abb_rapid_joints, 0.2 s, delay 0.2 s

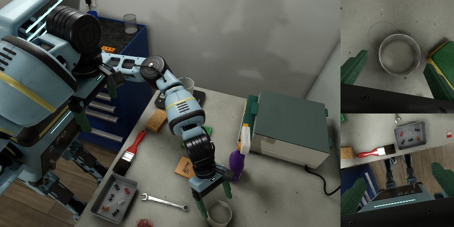R joints 162 19 -85 86 -45 110 -102, 360 -61 393, 0 0 -100, 0 -100 0, 110. L joints 128 1 -116 57 103 -44 23, 698 -49 68, 46 -32 -83, -56 -83 2, 95. Torso joints 424. Camera 655 -368 808, -23 63 -74, 94 35 0
T_ROB_R: MoveAbsJ [161.8,18.9,-85.4,86.1,-44.6,109.6,-102.5], vmax, fine, tool0;
T_ROB_R: g_MoveTo 110.0;
T_ROB_L: MoveAbsJ [127.6,1.1,-116.2,57.0,103.5,-43.5,22.7], vmax, fine, tool0;
T_ROB_L: g_MoveTo 95.0;
Set_torso [424.5];

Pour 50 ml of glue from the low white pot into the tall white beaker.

T_ROB_L: MoveAbsJ [121.3,-3.3,-115.4,47.7,101.8,-40.8,19.2], vmax, fine, tool0;
